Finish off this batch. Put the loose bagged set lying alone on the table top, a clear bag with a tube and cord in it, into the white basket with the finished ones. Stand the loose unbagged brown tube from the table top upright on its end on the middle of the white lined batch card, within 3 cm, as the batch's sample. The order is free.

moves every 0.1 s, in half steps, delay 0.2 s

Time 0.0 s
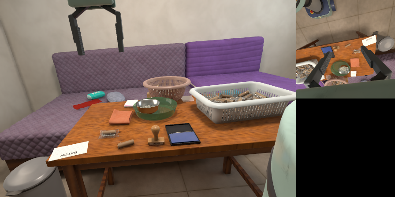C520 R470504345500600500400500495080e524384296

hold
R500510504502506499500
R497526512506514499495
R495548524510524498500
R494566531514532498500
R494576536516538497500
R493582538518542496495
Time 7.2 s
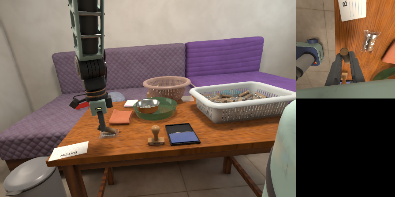C520 R450574373498600500470499595017e484439325

R430490494485506546500
R429492497485506546500
R427490498488506547500
R427490498488508547500
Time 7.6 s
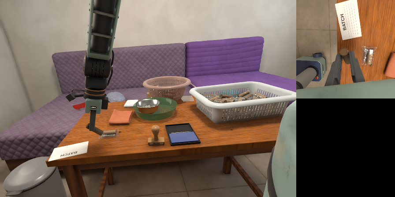C520 R439573372472596493474500597017e496439336

R429490499491508548500e597564579
R431492498490508546500e600582578
R438494499491508548500e603600574
R443498499488508547500e604618565
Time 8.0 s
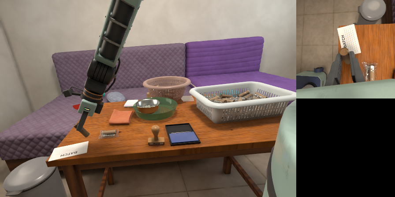C520 R427571372448585489478499597017e509446348

R449504499488508547500e604638557
R454518501490508546500
R460530503491508543500
R472540501495508537500
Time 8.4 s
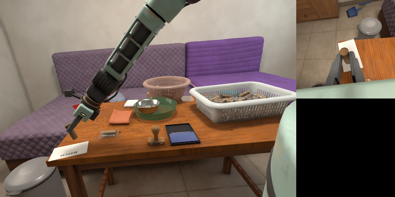C520 R417571371428568487482500598017e525463359

R484540503495506528500
R494530501
hold
R498506496
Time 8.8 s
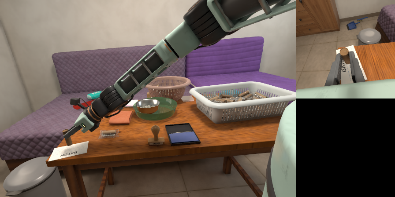C520 R413577372415552488486500599017e538488362

R501502497501500502500
hold
hold
hold
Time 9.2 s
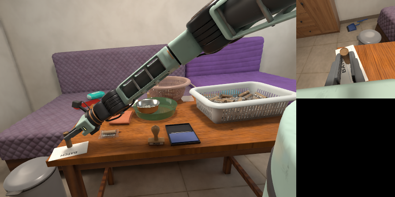C520 R413578372414550488486500599017e539493362

R499508498
R500516500
R500522500
R500520500
R500514500
